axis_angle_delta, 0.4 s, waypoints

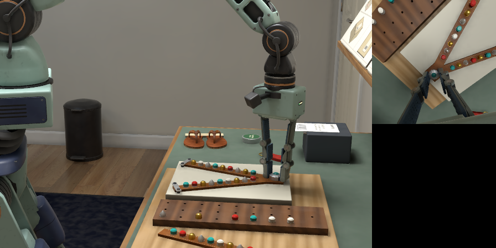R 564 -202 59, 1 0 -100, -70 72 -1, 26. Base. Camera 119 -1340 498, 20 94 -27, 98 -21 0

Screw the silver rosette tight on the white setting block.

rotation: 0.00 0.00 -1.00 2.9; gripper: 0.0
